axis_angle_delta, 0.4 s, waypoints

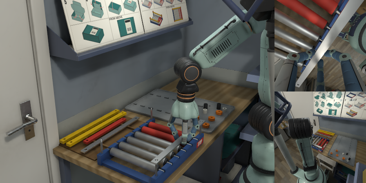R 231 158 957, 0 2 -100, -99 17 0, 25, tips 0 -23 147, 16 11 145, -17 10 146. Base. Camera -49 1118 1527, 40 -84 -37, -90 -43 -1

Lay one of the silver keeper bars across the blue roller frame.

position: -0.1 0.0 -0.4; gripper: 1.1; thumb: 0.0 0.7 -0.2; index: 0.0 -0.4 0.0; middle: 0.0 -0.4 -0.1
